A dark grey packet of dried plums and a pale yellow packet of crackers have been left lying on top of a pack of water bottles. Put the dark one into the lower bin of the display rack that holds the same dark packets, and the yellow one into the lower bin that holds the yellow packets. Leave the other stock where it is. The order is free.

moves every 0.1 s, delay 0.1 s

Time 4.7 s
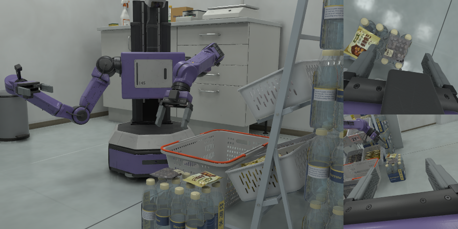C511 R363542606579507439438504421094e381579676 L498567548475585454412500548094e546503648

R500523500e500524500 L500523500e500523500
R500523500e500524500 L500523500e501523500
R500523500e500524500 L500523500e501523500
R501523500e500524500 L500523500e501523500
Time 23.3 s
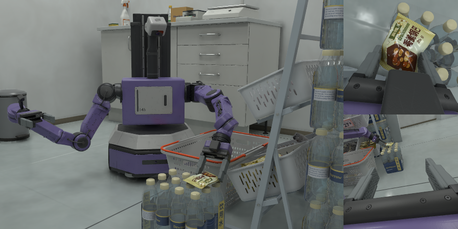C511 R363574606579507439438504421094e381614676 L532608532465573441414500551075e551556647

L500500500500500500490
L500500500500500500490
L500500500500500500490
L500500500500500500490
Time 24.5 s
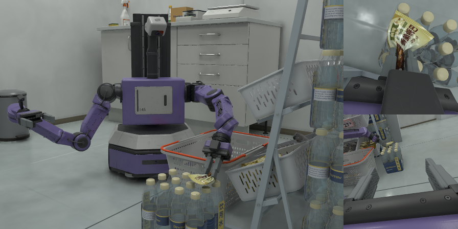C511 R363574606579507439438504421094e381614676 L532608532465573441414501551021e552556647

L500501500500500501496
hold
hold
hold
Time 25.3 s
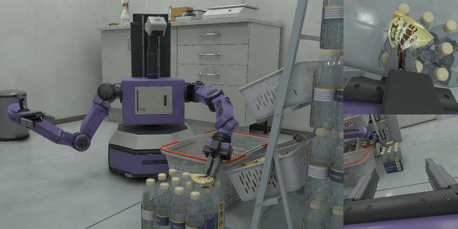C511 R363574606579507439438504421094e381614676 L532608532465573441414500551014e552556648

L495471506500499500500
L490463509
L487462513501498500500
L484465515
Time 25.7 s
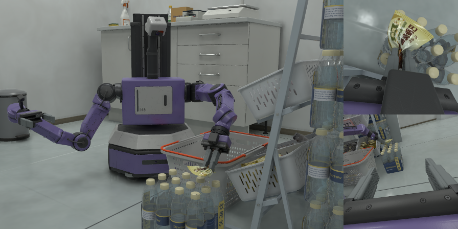C511 R363574606579507439438504421094e381614676 L530600534466573440414500550014e557548649

L484469515500498500500
L486476514
L490483511500499500500
L495491507
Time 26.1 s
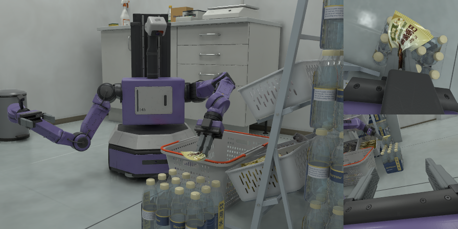C511 R363574606579507439438504421094e381614676 L525588539467573440412500548014e561535653

hold
hold
hold
hold
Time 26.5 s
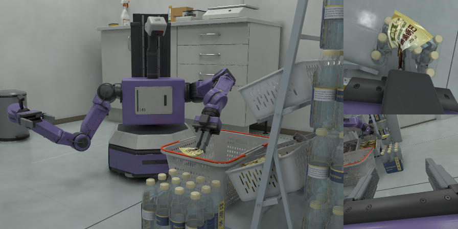C511 R363574606579507439438504421094e381614676 L524586541467573440412500548014e561532654

hold
hold
hold
hold
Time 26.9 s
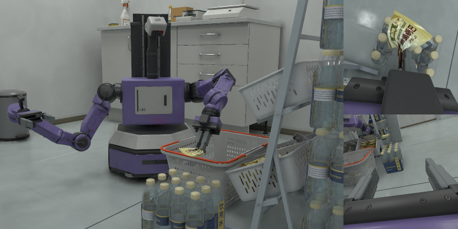C511 R363574606579507439438504421094e381614676 L524586541467573440412500548014e561533654

hold
hold
hold
hold
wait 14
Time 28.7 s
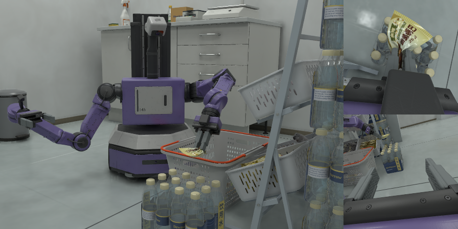C511 R363574606579507439438504421094e381614676 L524586541467573440412500548013e561533654

hold
hold
hold
hold
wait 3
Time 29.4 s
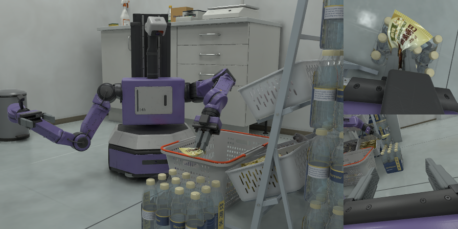C511 R363574606579507439438504421094e381614676 L524586541467573440412500548013e561533654

hold
hold
hold
hold
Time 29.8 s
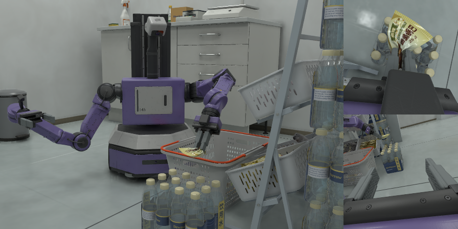C511 R363574606579507439438504421094e381614676 L524586541467573440412500548013e561533654

hold
hold
hold
hold
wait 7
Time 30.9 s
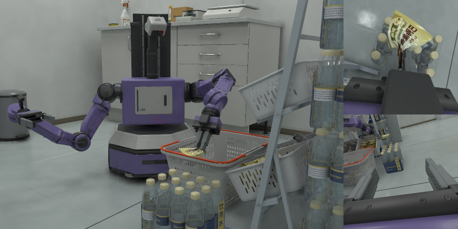C511 R363574606579507439438504421094e381614676 L524586541467573440412500548013e561533654

hold
hold
hold
hold
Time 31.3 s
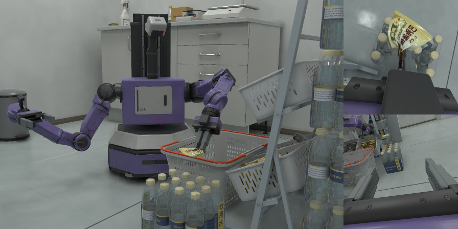C511 R363574606579507439438504421094e381614676 L524586541467573440412500548013e561533654

hold
hold
hold
hold
hold
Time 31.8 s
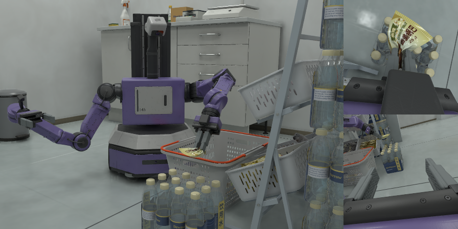C511 R363574606579507439438504421094e381614676 L524586541467573440412500548013e561533654

hold
hold
hold
hold
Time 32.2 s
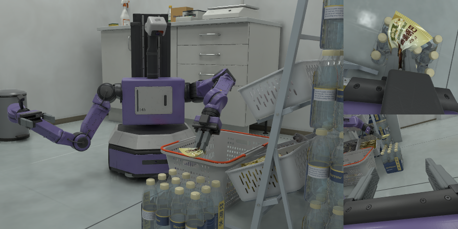C511 R363574606579507439438504421094e381614676 L524586541467573440412500548013e561533654

hold
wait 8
L505499506501495500500e505492505
L511499513502489499500e506480511
L519498520503483499500
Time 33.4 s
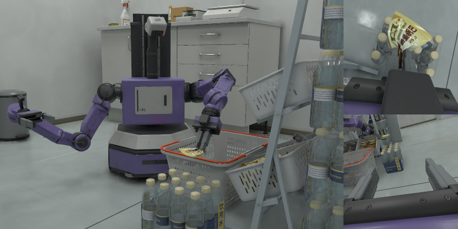C511 R363574606579507439438504421094e381614676 L524586541468573440412500547013e562532654

L523498523504480499500
L528498523504478499500
L530497523504477499500
L533497522504477499500
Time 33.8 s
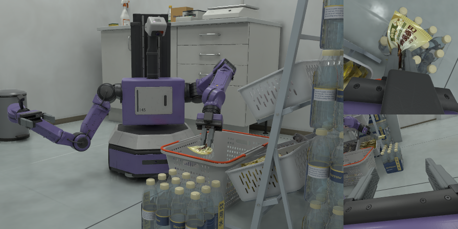C511 R363574606579507439438504421094e381614676 L532586548483576437403499525013e562520661

L536496521504477500500
L539497520504477500500
L542497518504477500500
L546499517504477500500
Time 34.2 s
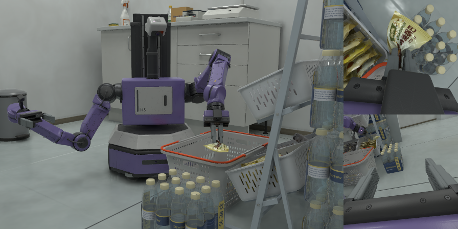C511 R363574606579507439438504421094e381614676 L544585556501579438400499497013e557509666

L550500515503477500500e496491506
L555502514501478499500
L557504511498478499500
L556506508494479497500
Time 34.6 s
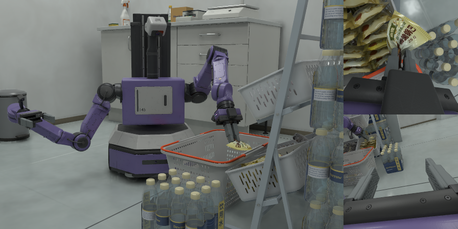C511 R363574606579507439438504421094e381614676 L562584562518581444405499469013e555505669

L552506506491481495500
L547507503488483492500
L543508500486485490500
L541510495485487489500
